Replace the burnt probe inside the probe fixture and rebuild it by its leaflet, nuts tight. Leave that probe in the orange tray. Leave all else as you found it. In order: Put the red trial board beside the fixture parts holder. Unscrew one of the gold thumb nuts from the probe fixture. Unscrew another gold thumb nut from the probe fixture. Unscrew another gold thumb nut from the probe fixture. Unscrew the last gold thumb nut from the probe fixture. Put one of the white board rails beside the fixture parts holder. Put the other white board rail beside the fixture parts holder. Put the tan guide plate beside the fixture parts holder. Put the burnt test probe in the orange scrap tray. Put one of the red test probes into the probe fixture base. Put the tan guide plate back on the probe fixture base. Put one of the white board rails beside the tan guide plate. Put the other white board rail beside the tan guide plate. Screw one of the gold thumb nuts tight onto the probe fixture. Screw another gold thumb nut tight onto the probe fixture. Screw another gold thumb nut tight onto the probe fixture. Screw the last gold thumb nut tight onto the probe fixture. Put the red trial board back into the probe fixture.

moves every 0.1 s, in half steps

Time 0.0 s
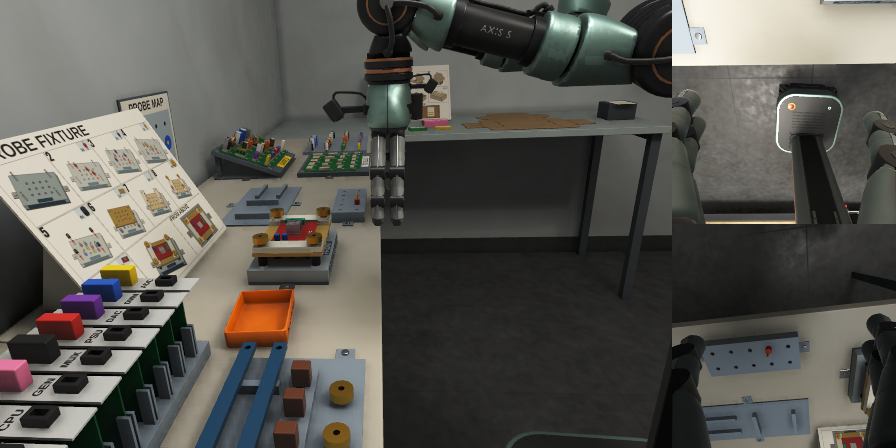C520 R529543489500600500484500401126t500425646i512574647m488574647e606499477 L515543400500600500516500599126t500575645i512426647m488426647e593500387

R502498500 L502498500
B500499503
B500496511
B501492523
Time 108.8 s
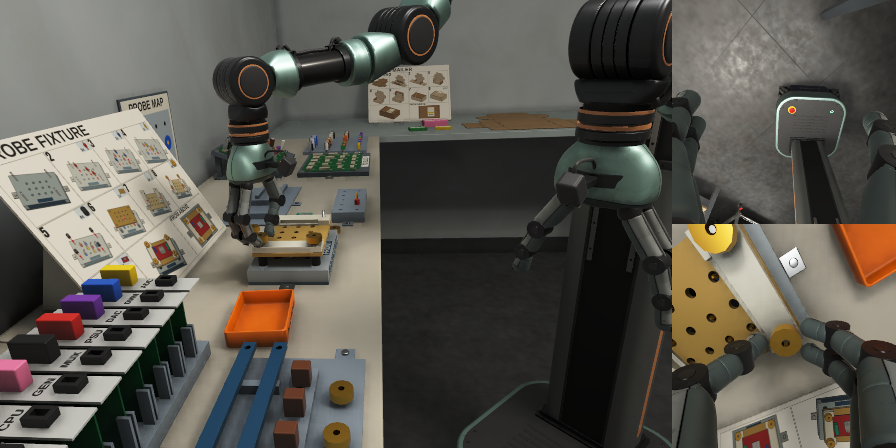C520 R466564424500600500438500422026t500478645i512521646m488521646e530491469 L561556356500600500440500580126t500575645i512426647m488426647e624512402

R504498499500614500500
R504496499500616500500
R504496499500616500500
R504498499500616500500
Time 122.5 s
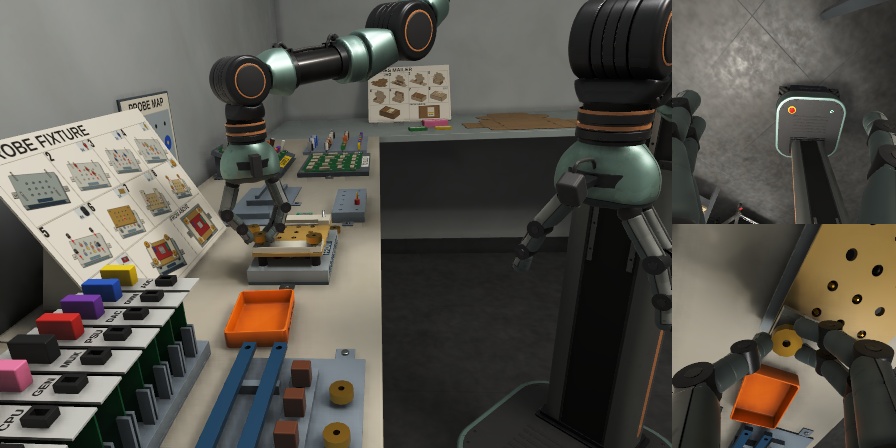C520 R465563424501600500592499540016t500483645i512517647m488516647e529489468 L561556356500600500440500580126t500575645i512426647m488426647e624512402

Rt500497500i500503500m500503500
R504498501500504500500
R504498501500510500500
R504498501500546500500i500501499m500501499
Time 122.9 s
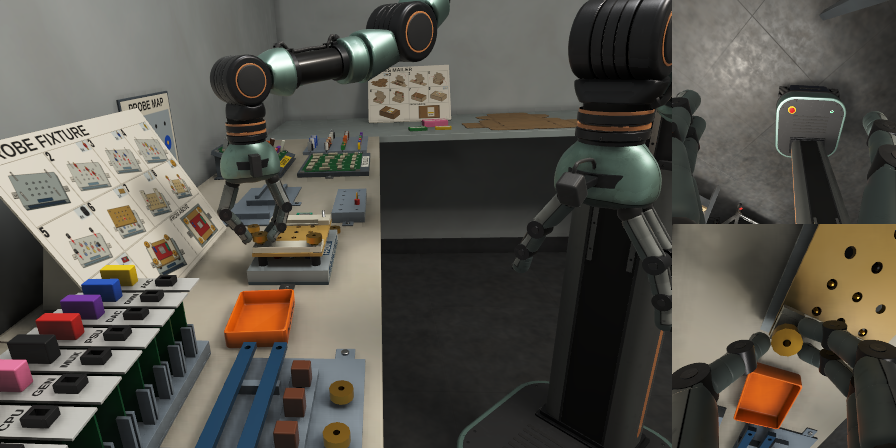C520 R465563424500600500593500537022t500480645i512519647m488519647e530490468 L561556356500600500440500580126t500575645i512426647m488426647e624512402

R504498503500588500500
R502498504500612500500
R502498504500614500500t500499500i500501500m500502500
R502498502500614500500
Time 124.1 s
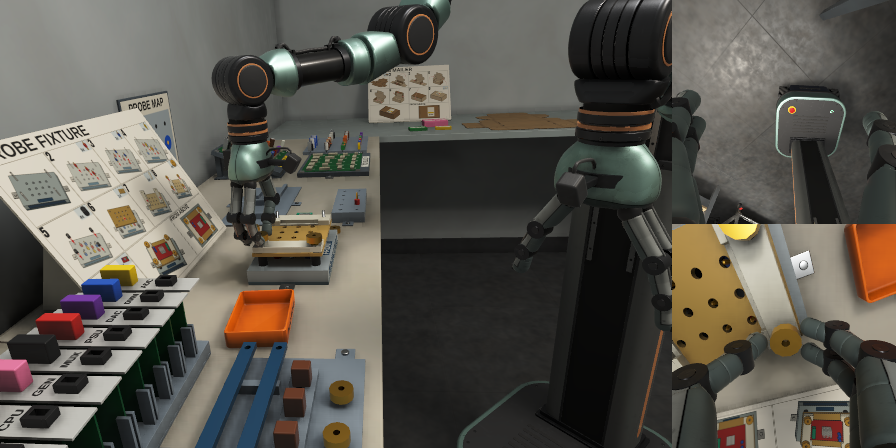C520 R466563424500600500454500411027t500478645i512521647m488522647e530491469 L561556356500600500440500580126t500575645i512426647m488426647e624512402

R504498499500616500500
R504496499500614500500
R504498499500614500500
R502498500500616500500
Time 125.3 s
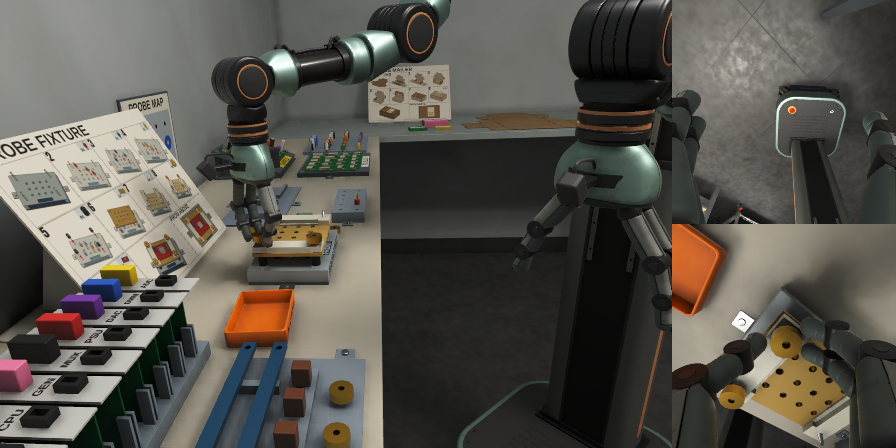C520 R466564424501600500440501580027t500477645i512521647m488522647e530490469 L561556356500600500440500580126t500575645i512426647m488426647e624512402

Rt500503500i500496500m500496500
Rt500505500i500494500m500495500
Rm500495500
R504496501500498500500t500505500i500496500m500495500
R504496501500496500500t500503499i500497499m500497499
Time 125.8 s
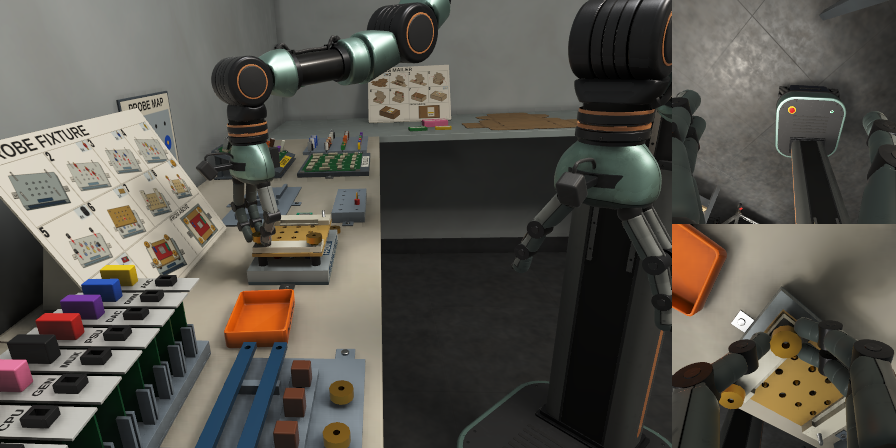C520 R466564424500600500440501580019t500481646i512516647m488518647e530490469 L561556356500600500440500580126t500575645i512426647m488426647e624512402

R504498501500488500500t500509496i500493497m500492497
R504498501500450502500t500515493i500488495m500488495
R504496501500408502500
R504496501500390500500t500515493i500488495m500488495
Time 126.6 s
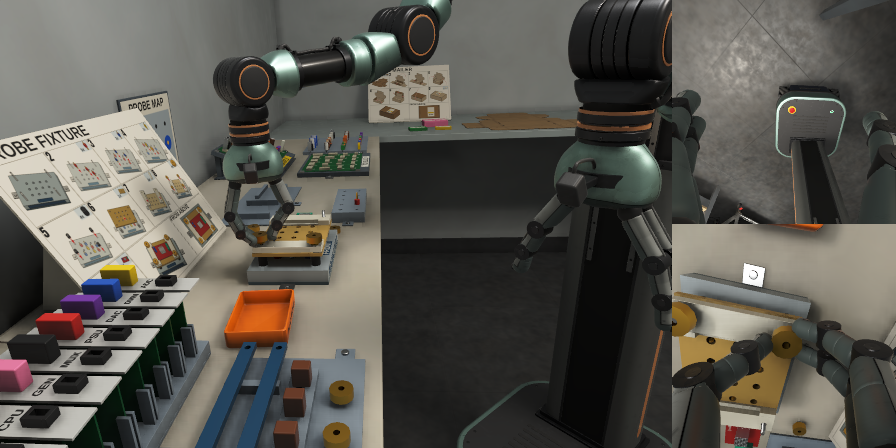C520 R466564424500600500404500473015t500483644i512515646m488516646e531491469 L561556355500600500440500580126t500575645i512426647m488426647e624512402

R500496502500384500500
R500494502500382500500i500487495
R500496502498386500500
R500496502498384500500t500518492i500486495
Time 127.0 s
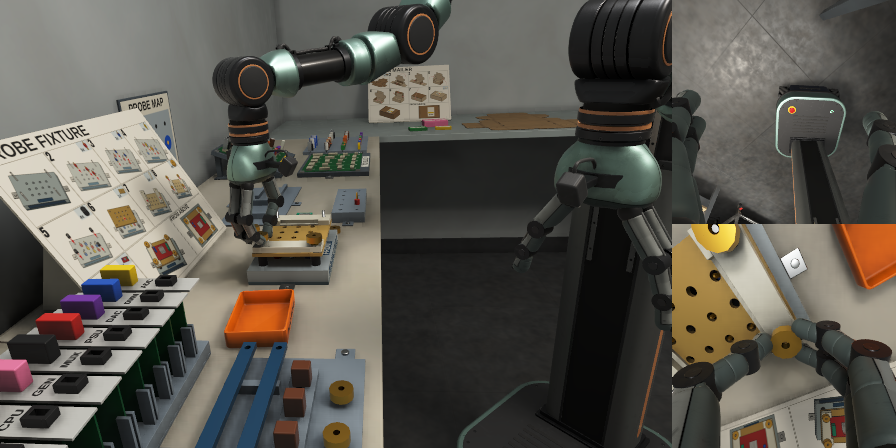C520 R466564424500600500457500410015t500483645i512514646m488515646e530491469 L561556356500600500440500580126t500575645i512426647m488426647e624512402

R500496502500386500500t500521491i500485494m500485494
R500496502500384500500t500521490i500484493m500484493
R500496500500386502500
R500496500500384502500
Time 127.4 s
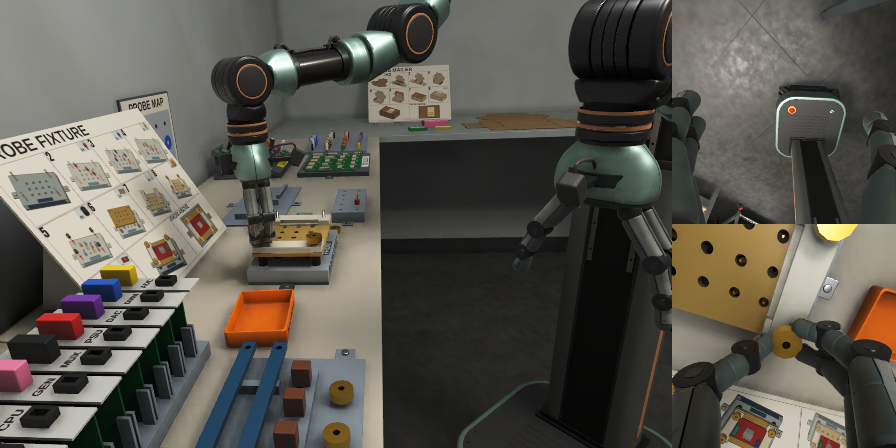C520 R465564424500600500539500408014t500484645i512514646m488515646e530491469 L561556356500600500440500580126t500575645i512426647m488426647e624512402

R502496500500384500500
R502496500500386500500
R502498500500384500500
R502496500500386500500
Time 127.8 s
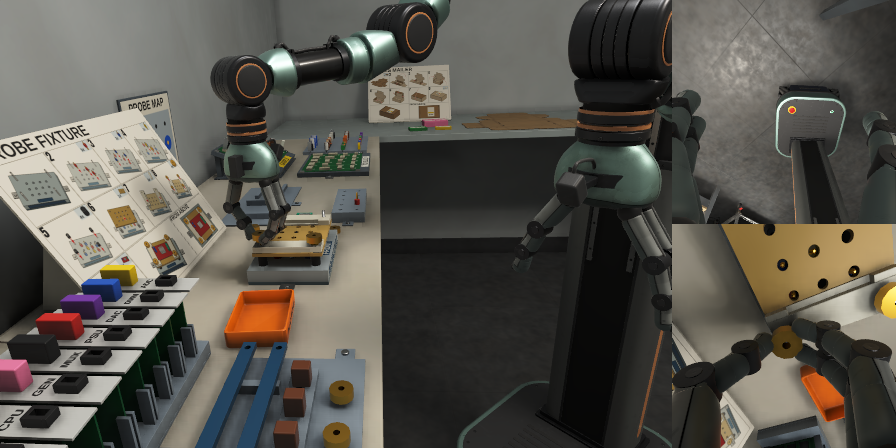C520 R465563424500600500595500468014t500484644i512514646m488515646e530490469 L561556356500600500440500580126t500575645i512426647m488426647e624512402

R502492498500384500500
R504492499498392500500
R504494499498432500500
hold
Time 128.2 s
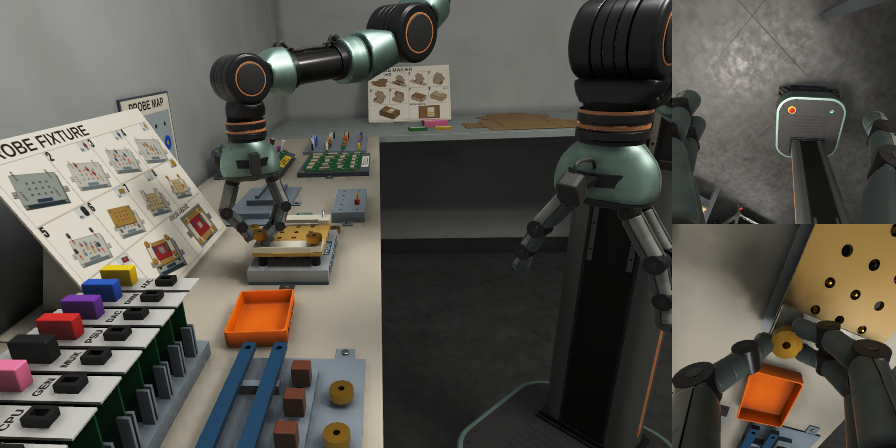C520 R465563424500600500593500538014t500484644i512514646m488515646e530490469 L561556356500600500440500580126t500575645i512426647m488426647e624512402

hold
hold
R502482502
R506470499500506500500
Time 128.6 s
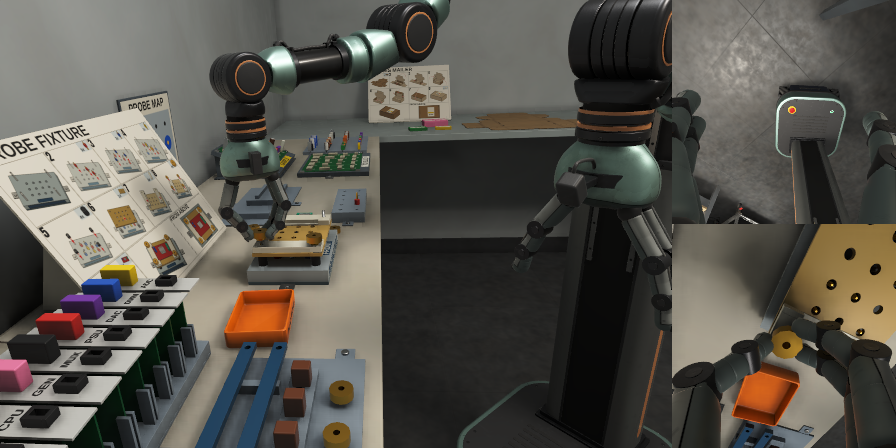C520 R465561424501600500592500539014t500484644i512514646m488515646e530490469 L561556356500600500440500580126t500575645i512426647m488426647e624512402

R515468494500542500500
R529474486500580500500
R534482484502602500500
R538490481502610500500
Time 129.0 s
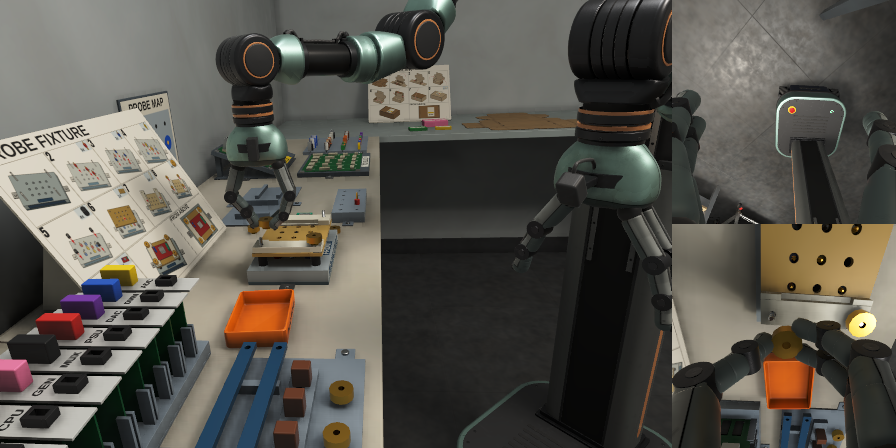C520 R469556421500600500600500492014t500484644i512514646m488515646e534494469 L561556356500600500440500580126t500575645i512426647m488426647e624512402

R538494481500612500500
R536496481500614500500
R534496482500610500500
R534498484500608500500
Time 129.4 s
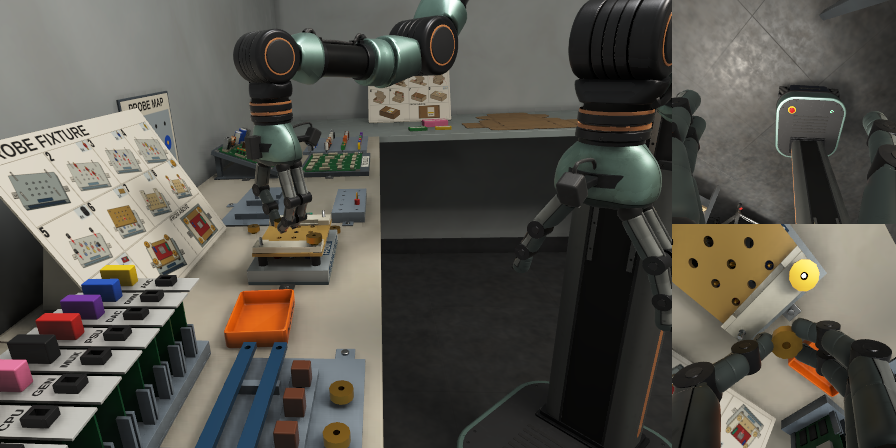C520 R476556417500600500569500428014t500484644i512514646m488515646e539497467 L561556355500600500440500580126t500575645i512426647m488426647e624512402

R536500481500610500500
R536500481500612500500
R536504479500614498500
R536510481500612500500
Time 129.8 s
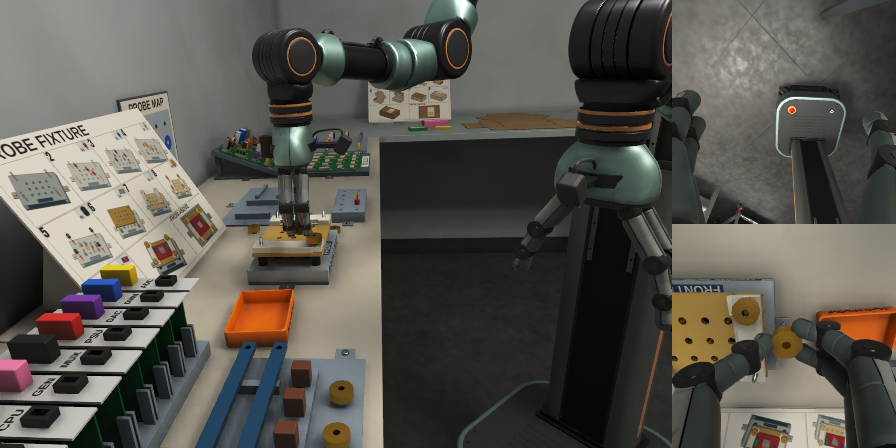C520 R484557413500600500485500401014t500484644i512514646m488515646e545499464 L561556355500600500440500580126t500575645i512426647m488426647e624512402

R534528484500608500500
R532552484500602500500
R525572489500576500500
R513582494500540500500
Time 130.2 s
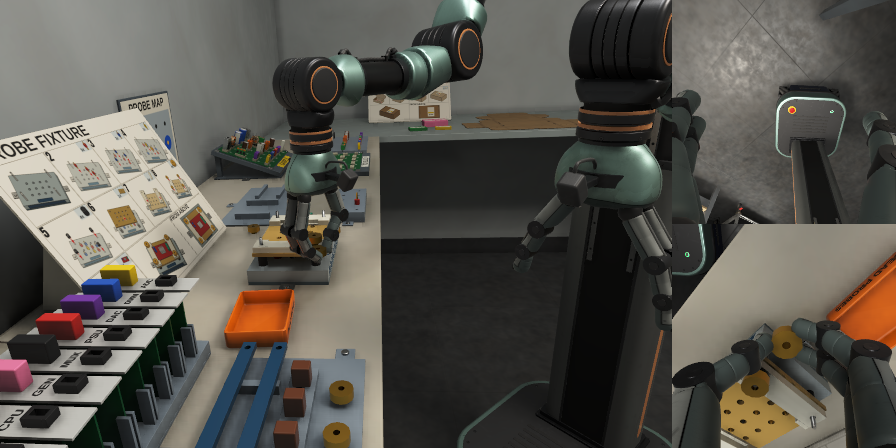C520 R490565409500600500428500431014t500484644i512514646m488515646e548499462 L561556355500600500440500580126t500575645i512426647m488426647e624512402

R504568499
R502542502
R502524504
R502516504
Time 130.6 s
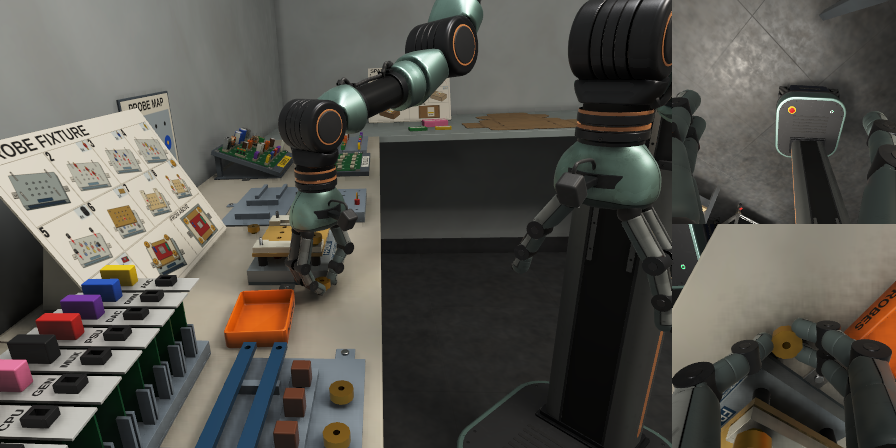C520 R491579409501600500421501438014t500484644i512514646m488515646e546498462 L561556355500600500440500580126t500575645i512426647m488426647e624512402

R502510502
hold
R500500502
hold
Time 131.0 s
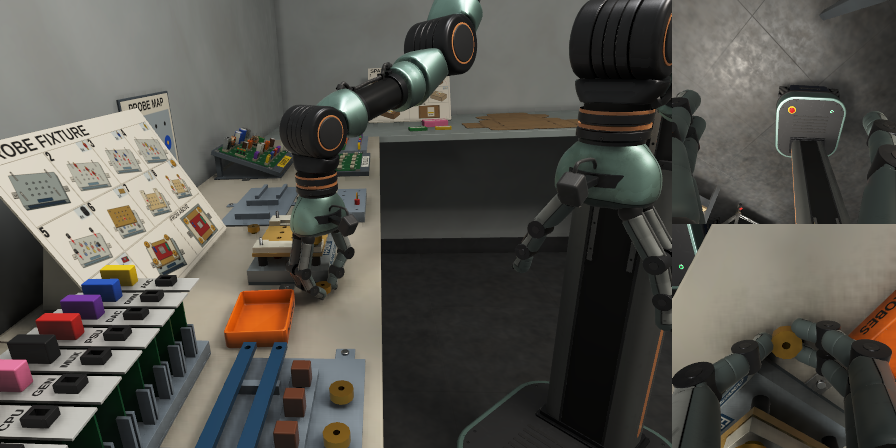C520 R491580409500600500422500438014t500484644i512514646m488515646e545497461 L561556356500600500440500580126t500575645i512426647m488426647e624512402

hold
Rt500511496i500491497m500492497
Rt500501500i500499500m500499500
Rt500499500i500502500m500501500
R502500502t500498500i500503500m500503500
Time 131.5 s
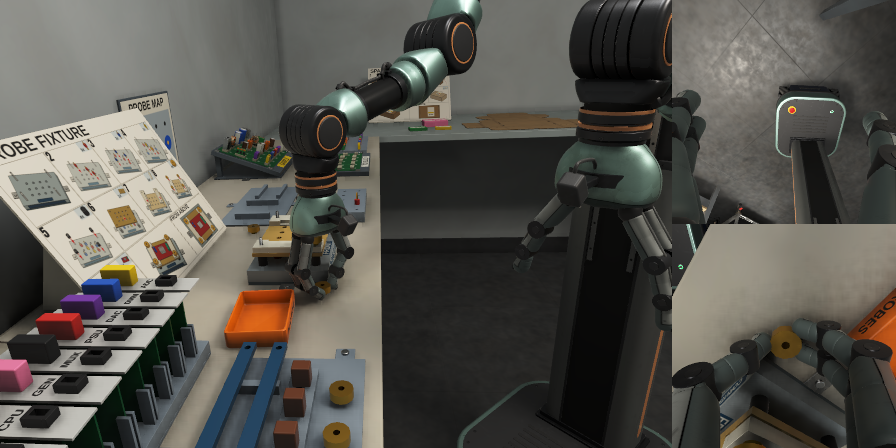C520 R490580409500600500422500438017t500482645i512515646m488516646e545497461 L561556355500600500440500580126t500575645i512426647m488426647e624512402

Rt500497500i500504500m500504500
R502498502t500495500i500507500m500505500
R502484504t500494500i500508500m500506500
R502466504500502500500t500494500i500507500
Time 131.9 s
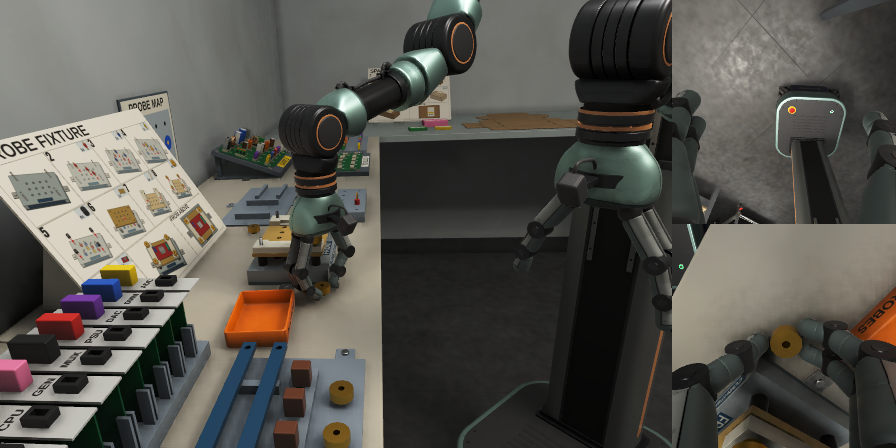C520 R490580409500600500422500438024t500479645i512519646m488520646e545497461 L561556355500600500440500580126t500575645i512426647m488426647e624512402

R502440504500512500500t500498500i500503500m500502500
R503422506500528500500i500500501
R501426510500560500500
R498442514500592500500
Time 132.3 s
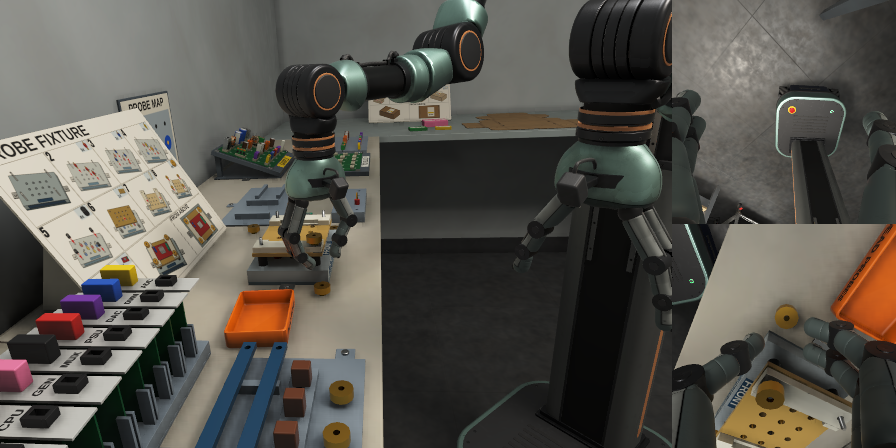C520 R490567409500600500413500451031t500475645i512524647m488523646e549500463 L561556355500600500440500580126t500575645i512426647m488426647e624512402

R496462519500608500500i500499500
R496476519500610500500
R498484518500612500500
R498486518500612500500
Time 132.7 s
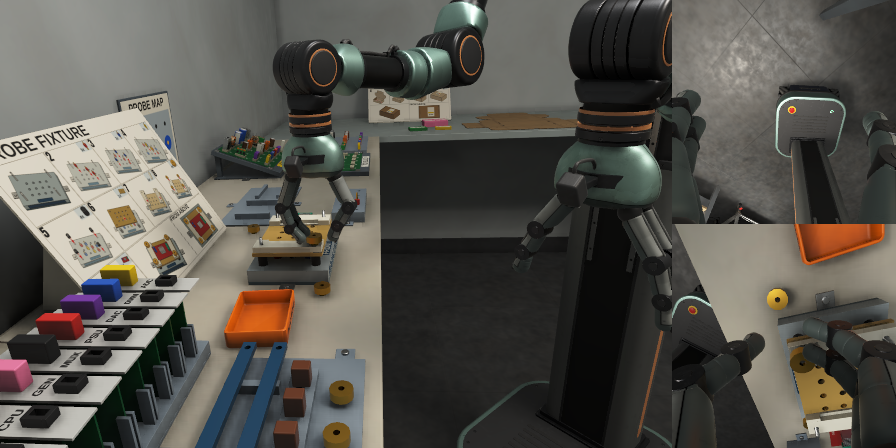C520 R489560413500600500407500536030t500476645i512523647m488523646e550502466 L561556355500600500440500580126t500575645i512426647m488426647e624512402

R498490518500612498500
R498494516500612498500
R496496517500612500500
R496496519502610500500
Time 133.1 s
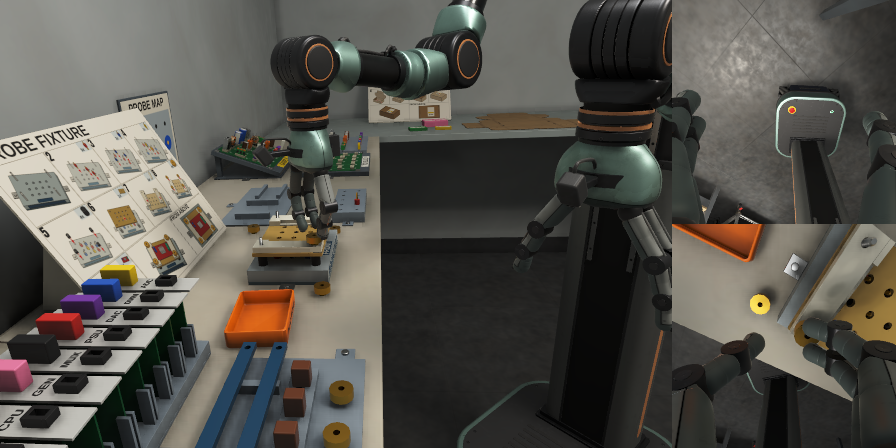C520 R488558417500600499464501593030t500476645i512523647m488523646e550503468 L561556355500600500440500580126t500575645i512426647m488426647e624512402

R498496518502610500500
R498498518500614500500
R498506516500608500500
R498514514500594500500
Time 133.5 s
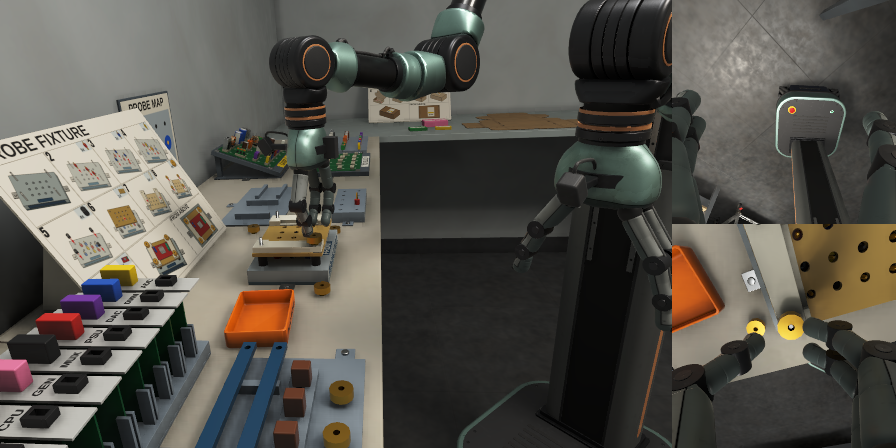C520 R487559420500600500543500590030t500476645i512523647m488523646e549504471 L561556355500600500440500580126t500575645i512426647m488426647e624512402

R499524510500556500500
R501528504500520500500
R502520502
hold
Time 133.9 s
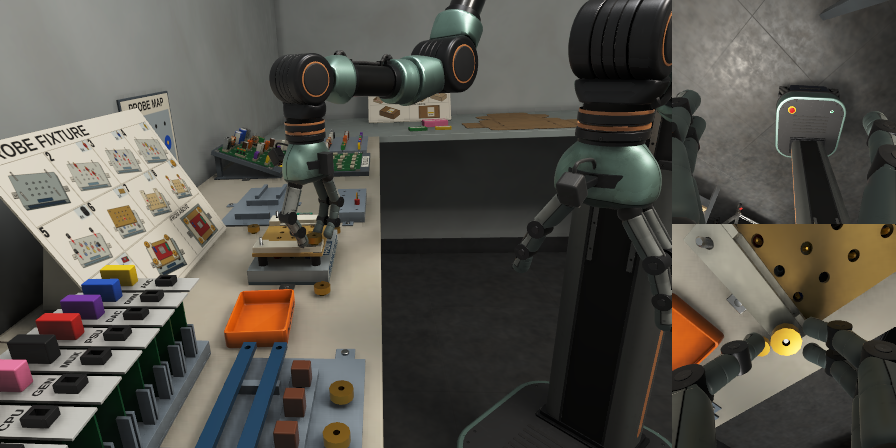C520 R487564421500600500564500577030t500476645i512523647m488523646e549505472 L561556355500600500440500580126t500575645i512426647m488426647e624512402

hold
hold
Rt500507501i500494500m500493501
Rt500509501m500491501
Rt500504500m500496500
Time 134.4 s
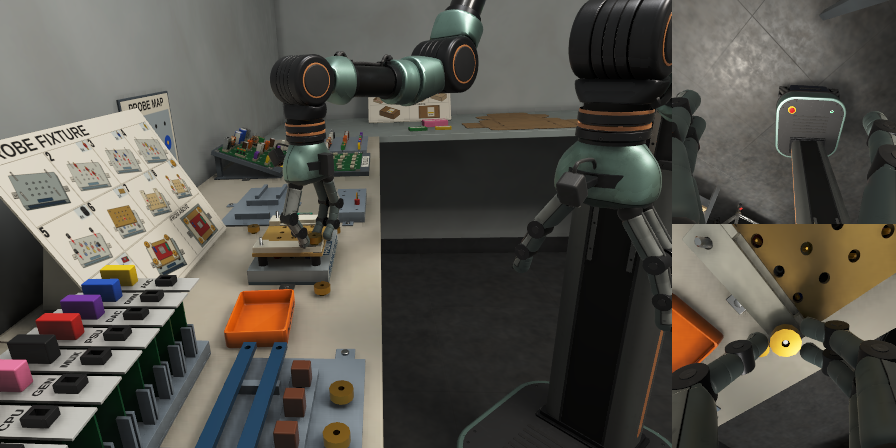C520 R487564422500600500564500577022t500480646i512520647m488519647e549505472 L561556356500600500440500580126t500575645i512426647m488426647e624512402

R502498500500498500500t500505500i500494500m500495500
Rt500507497i500494498m500495498
R502496500500498500500t500517493i500488495m500488495
R502498502500490500500t500518492i500486494m500487495
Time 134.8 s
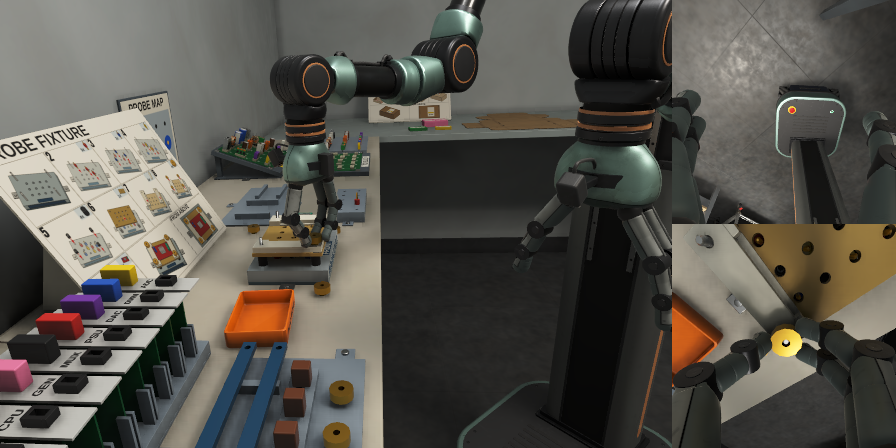C520 R487564422500600500563500577017t500482646i512517647m488516647e549505472 L561556356500600500440500580126t500575645i512426647m488426647e624512402

R502496502500476500500m500487495
R504496501500440502500t500518492i500486495m500487495
R504496501498406502500
R504496501498390500500m500487495
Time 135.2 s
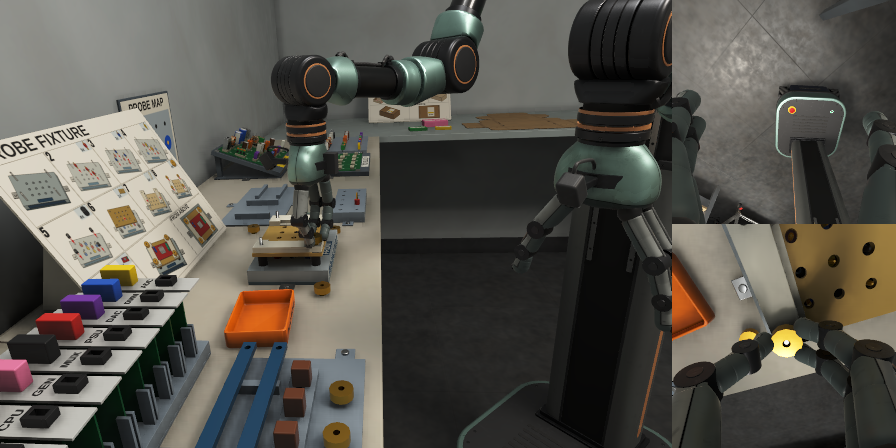C520 R487564421500600500536500593015t500484645i512516646m488515646e550505472 L561556355500600500440500580126t500575645i512426647m488426647e624512402

R504496501500386500500
R504496501500382500500
R504496501500382500500
R502496502500386500500t500519491i500485494m500486494
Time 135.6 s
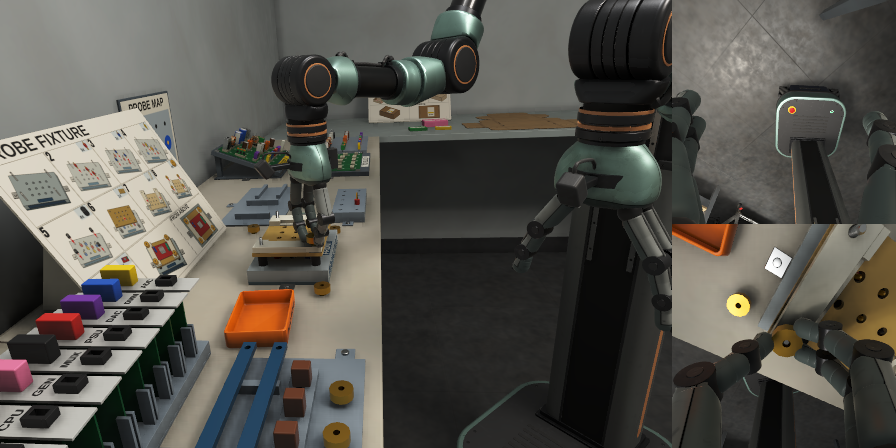C520 R488564421500600500445500584015t500484645i512516646m488515646e550505472 L561556355500600500440500580126t500575645i512426647m488426647e624512402

R502496502500386500500t500517492i500487495m500487495
R502496502500384500500
R502496502498384500500
R502496502498386500500
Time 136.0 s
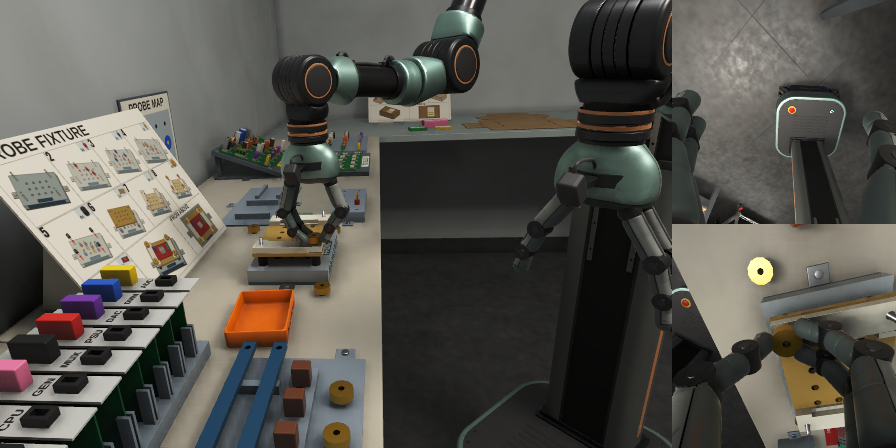C520 R488564422500600500401500515014t500484645i512516646m488515646e550505472 L561556356500600500440500580126t500575645i512426647m488426647e624512402

R500496502498384500500
R500496502500382500500
R500496502500386502500t500520491i500485494m500485494
R500496502500386502500t500522489i500483493m500483493
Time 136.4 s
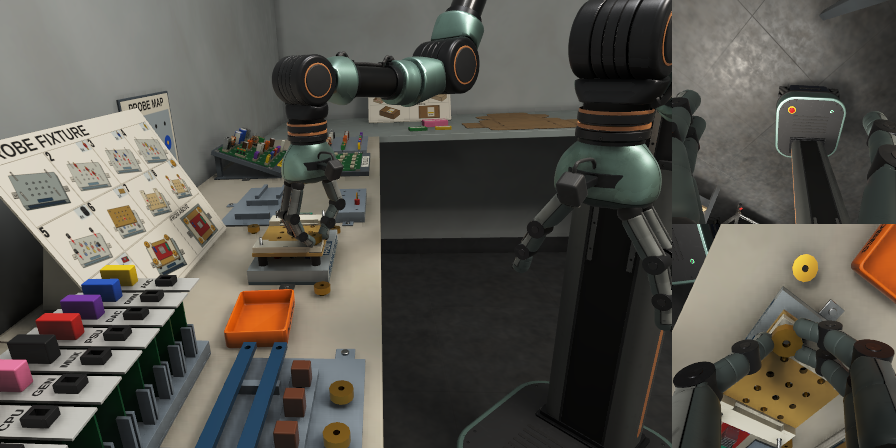C520 R488564422500600500424500436014t500484645i512516646m488515646e550505472 L561556356500600500440500580126t500575645i512426647m488426647e624512402

R500496500500384500500t500523489i500482493m500482493
R500496500500382500500t500524488i500482492m500482492
R500496500500386500500
R500496500500384500500i500483493m500483493
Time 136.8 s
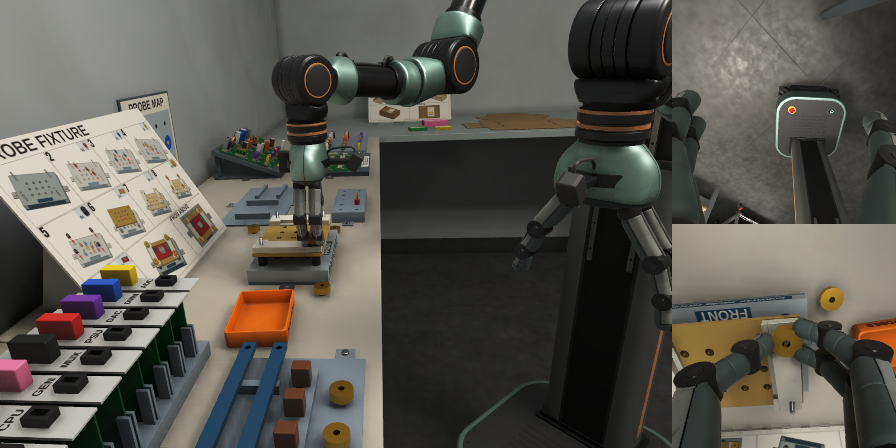C520 R487564422500600500498500400014t500484645i512515646m488514646e550505472 L561556356500600500440500580126t500575645i512426647m488426647e624512402

R500496500500386500500t500523489
R502496500500384500500t500521490i500485494m500485494
R502496500500384500500t500516493i500488496m500489496
R502496500500382500500i500489496
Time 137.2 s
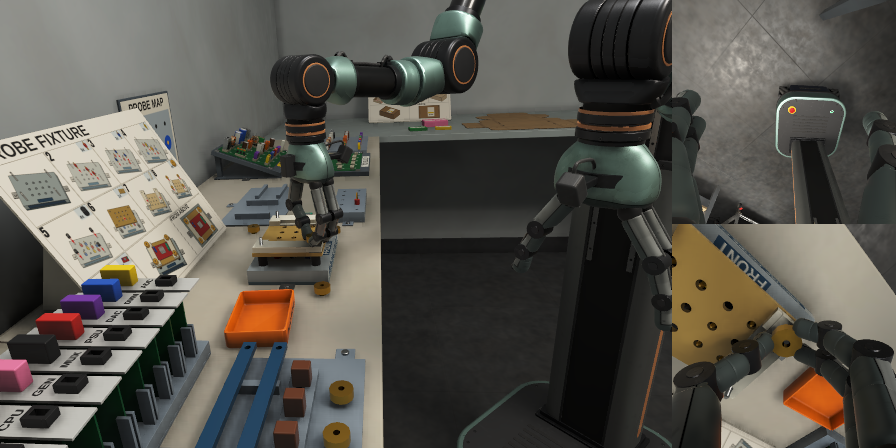C520 R487564422500600500573500431014t500484645i512515646m488515646e549505472 L561556355500600500440500580126t500575645i512426647m488426647e624512402

R502496500500382500500
R502496500500386500500
R502496500500384500500
R504496499500386502500
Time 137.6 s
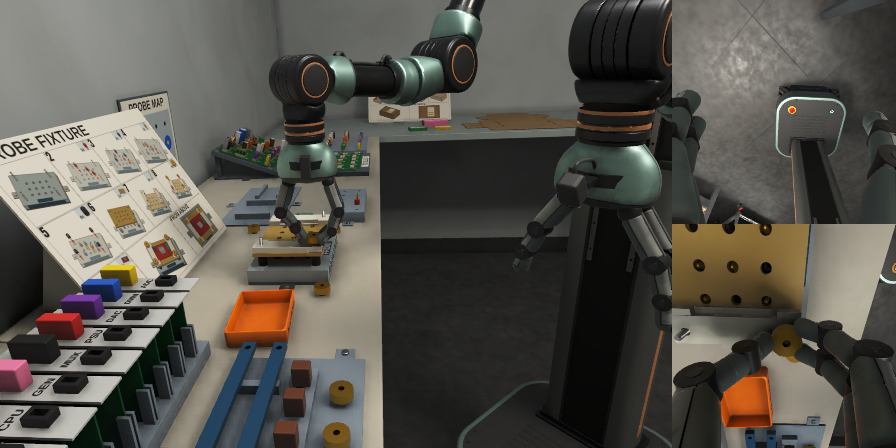C520 R487564422501600500599499510014t500484645i512516646m488515646e549505472 L561556355500600500440500580126t500575645i512426647m488426647e624512402

R504496499498418502500
R502496500500462500500
hold
R502496502500500500500
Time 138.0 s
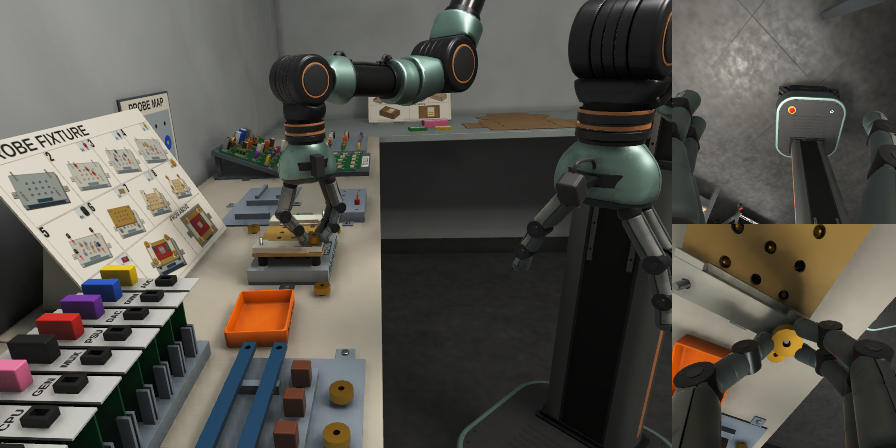C520 R487564422500600500589500546014t500484645i512516646m488515646e549505471 L561556356500600500440500580126t500575645i512426647m488426647e624512402

Rt500515494
Rt500514495i500489496m500490496
Rt500506498i500495499m500495499
Rt500500499i500501500m500501500
Rt500499500i500502500m500502500
R502498500500502500500t500497500i500503500m500503500
R502498500500508500500t500497500i500504500m500504500
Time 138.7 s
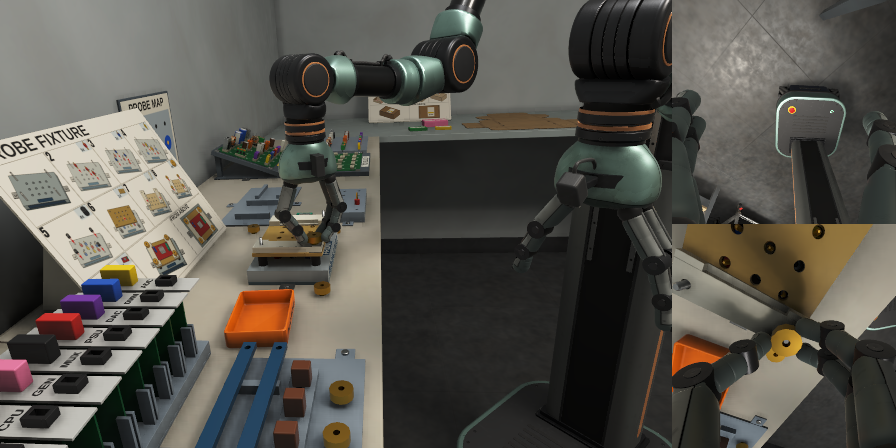C520 R487564422500600500589500545019t500481645i512518647m488517647e549505472 L561556356500600500440500580126t500575645i512426647m488426647e624512402

R502498502500518500500
R502498502500550500500
R502498504500586500500
R502498504500608500500t500499500m500501500
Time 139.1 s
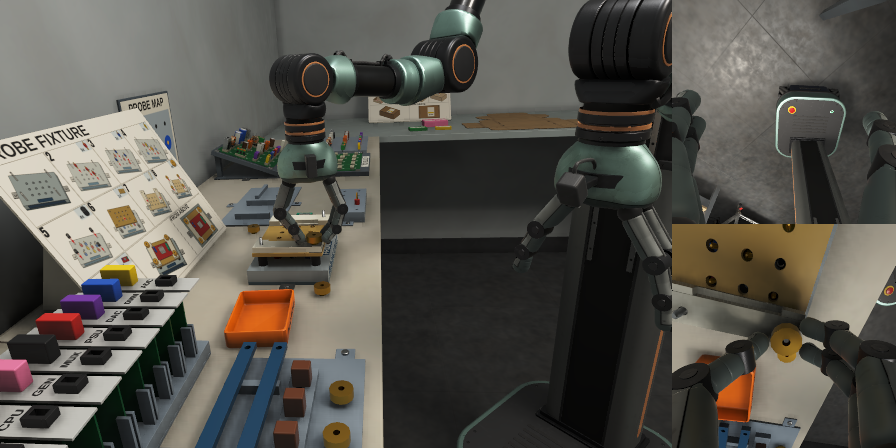C520 R487564422500600500599500510025t500479645i512521647m488520647e549505472 L561556355500600500440500580126t500575645i512426647m488426647e624512402

R502498504500614500500
R502498502500614500500t500499500m500501500
R502498502500616500500t500499500
R502498502500616500500
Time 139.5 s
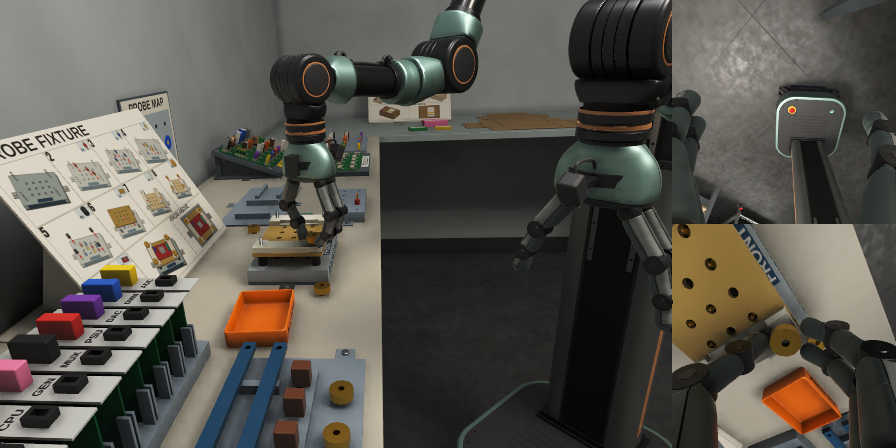C520 R487564422500600500581500441026t500478645i512521647m488521647e549505472 L561556356500600500440500580126t500575645i512426647m488426647e624512402

R502496502500616500500
R504496501500614500500
R504498501500614500500
R504498501500616500500
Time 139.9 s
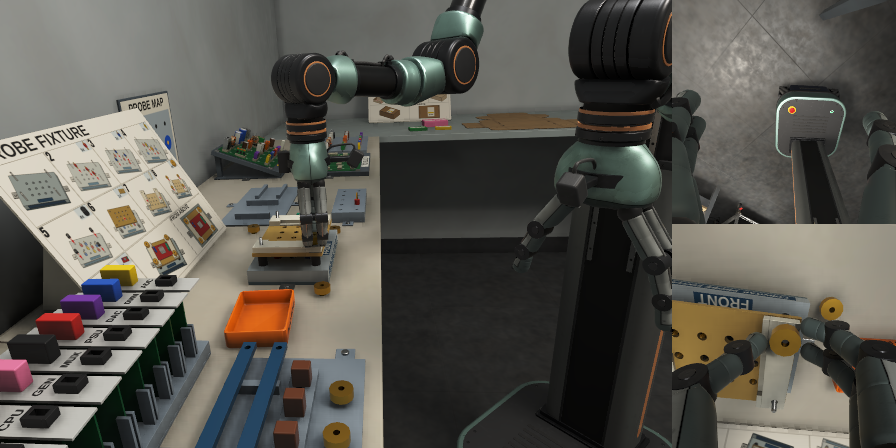C520 R487564422500600500499500400027t500478645i512521647m488521647e550505472 L561556355500600500440500580126t500575645i512426647m488426647e624512402

R504498501500616500500
R504498499500618500500
R502498500500614500500
R502498500500616500500
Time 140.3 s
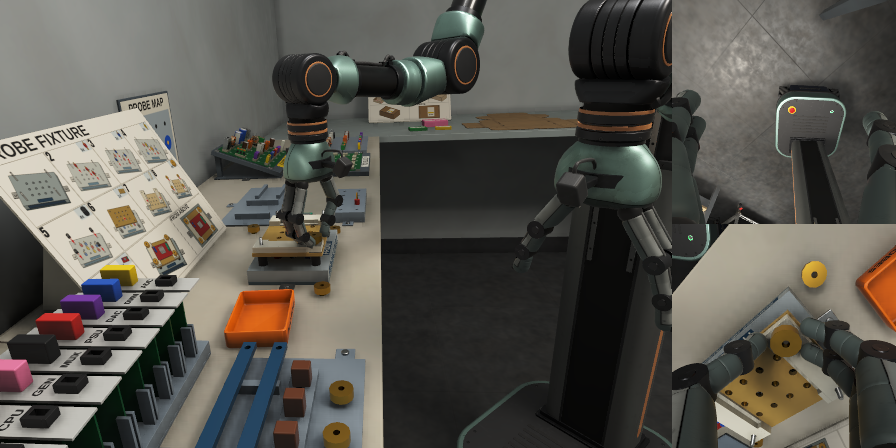C520 R488564422500600500424500435027t500478645i512521647m488521647e550505472 L561556355500600500440500580126t500575645i512426647m488426647e624512402

R502498500500616500500
R502498500500616500500
R502498500500614500500
R502498500500616500500
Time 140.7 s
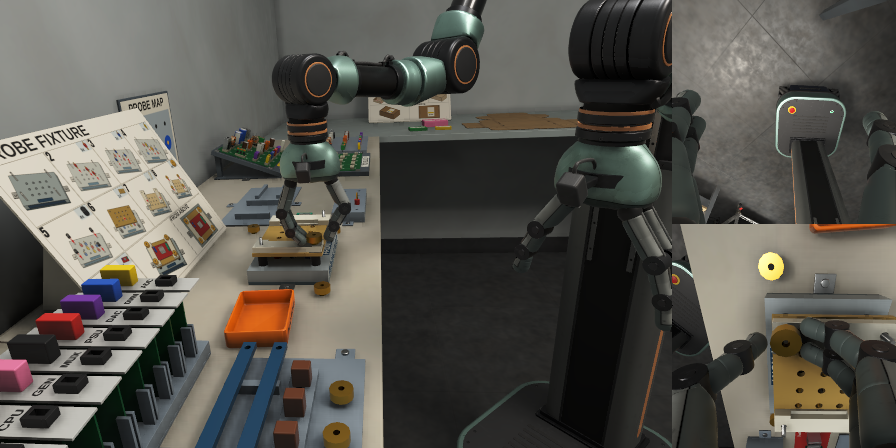C520 R488564422500600500401500514027t500478645i512521647m488521647e550505472 L561556355500600500440500580126t500575645i512426647m488426647e624512402

R502496500500616500500
R502496500500614500500
R500498500500616500500
R500498500500618500500
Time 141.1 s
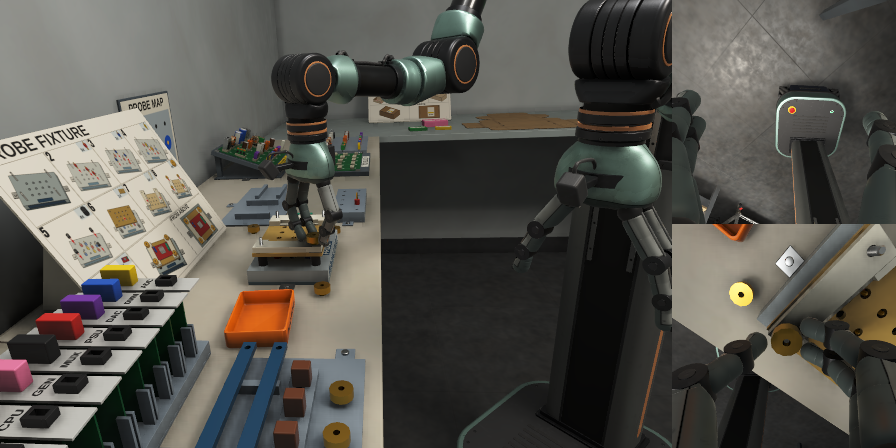C520 R488564421501600500444500583027t500478645i512521647m488521647e550505472 L561556355500600500440500580126t500575645i512426647m488426647e624512402

R500498500500616502500
R500498502500614500500
R500498502500616500500
R500498502500618500500
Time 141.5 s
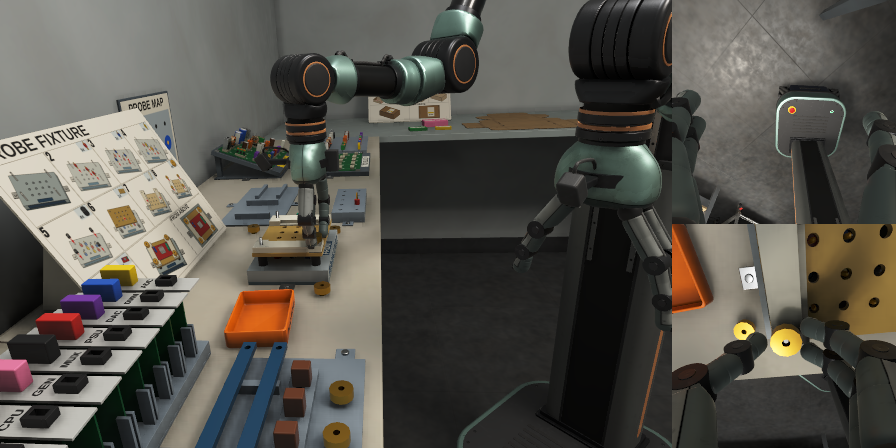C520 R487564421500600500525500597027t500478645i512521647m488521647e549505472 L561556355500600500440500580126t500575645i512426647m488426647e624512402

R502498502500596500500
R502498502500552500500
hold
hold
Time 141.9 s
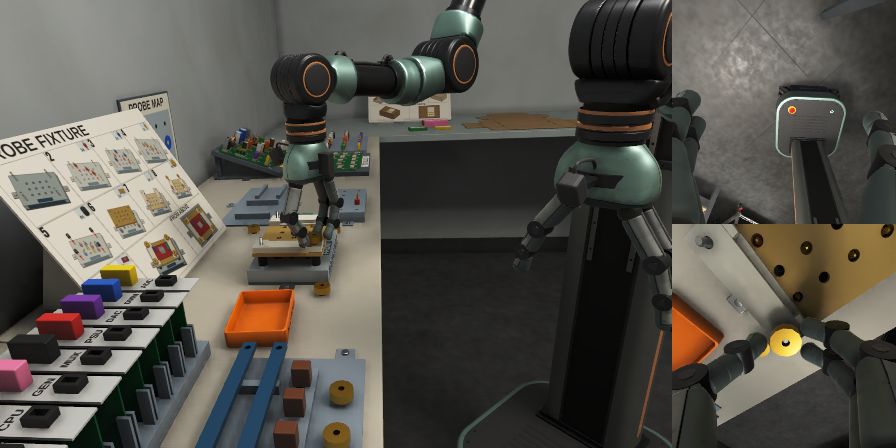C520 R487564422500600500564500577027t500478645i512521647m488521647e549505472 L561556355500600500440500580126t500575645i512426647m488426647e624512402

Rt500503500i500496500m500496500
Rt500505500i500494500m500494500
hold
R502498502500498500500t500502499i500498499m500498499
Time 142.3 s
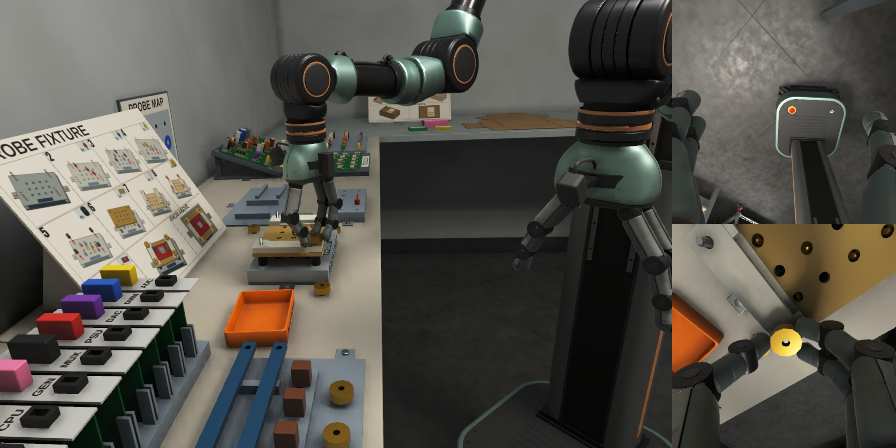C520 R487564422500600500564500577020t500481646i512517647m488518647e549505472 L561556355500600500440500580126t500575645i512426647m488426647e624512402

R502498502500488500500t500511496i500491497m500491497
R502498500500474500500t500520491i500485493m500485493
R502498500500440500500t500524488i500482492m500482492
R502496500500406500500t500522489
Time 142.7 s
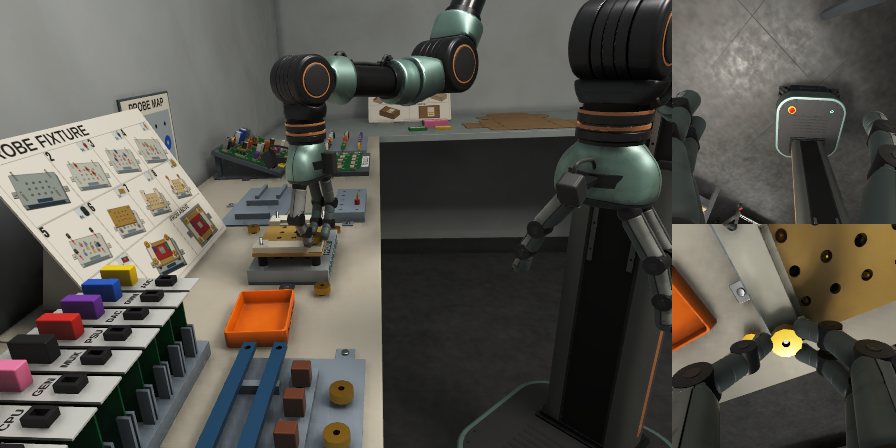C520 R487564421500600500536500593015t500483644i512515646m488516646e549505472 L561556355500600500440500580126t500575645i512426647m488426647e624512402

R504496501500390500500t500522489i500482493m500482493
R504496501498386500500t500523489i500481493m500481492
R504496501498382500500
R504496501498386502500
